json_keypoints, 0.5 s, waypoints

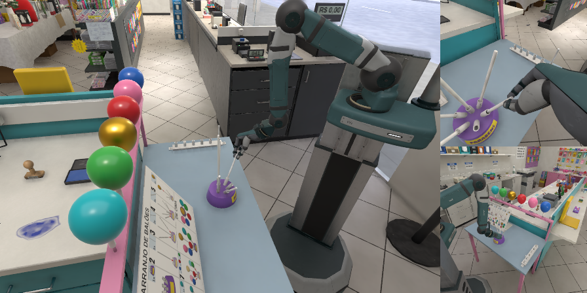R 260 -389 22, 59 -7 -81, -37 -91 -19, 0, tips 15 37 125, 16 56 126, 6 44 69. Base. Camera 978 -18 673, -67 -43 -60, -55 83 3
{"arm": {"points": [189.0, -381.2, 118.5, 263.3, -380.2, 23.7, 255.9, -398.4, 19.8], "thumb": [15.2, 37.4, 124.6], "index": [15.9, 56.3, 125.9], "middle": [6.3, 43.9, 69.3]}, "base": [0.0, 0.0, 0.000]}

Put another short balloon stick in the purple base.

{"arm": {"points": [193.1, -381.0, 113.4, 267.2, -379.8, 18.4, 259.8, -398.5, 14.6], "thumb": [15.4, 41.2, 123.9], "index": [16.2, 52.6, 124.4], "middle": [6.3, 43.8, 69.9]}}
